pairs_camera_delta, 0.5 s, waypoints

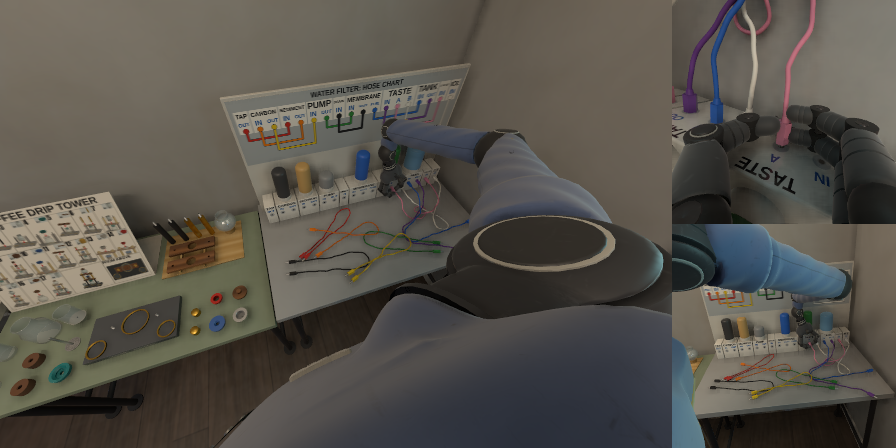R 303 -171 1215, 31 53 79, -85 53 -2, 6, tips 0 -16 157, 15 12 161, -15 15 160. Base. Head -34 52. Camera 904, 0 -62 -79

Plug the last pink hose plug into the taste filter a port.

position x=-5 y=-9 z=+5 rotation rx=-0.1 ry=+0.2 rz=+0.4 grip=-6 thumb thumb_x=+0 thumb_y=+12 thumb_z=-7 index index_x=+0 index_y=-13 index_z=-7 middle middle_x=+0 middle_y=-11 middle_z=-6 | base forward=+0 left=+0 turn_left=+0.0
